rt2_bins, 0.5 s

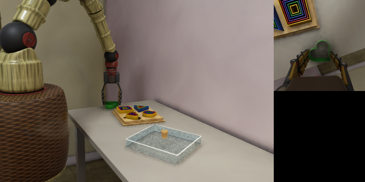R 560 302 37, 0 0 -100, -92 39 0, 79. Base. Camera -90 -1054 446, 51 83 -22, 86 -52 2

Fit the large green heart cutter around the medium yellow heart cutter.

0 127 104 165 128 128 151 105 128 128 128
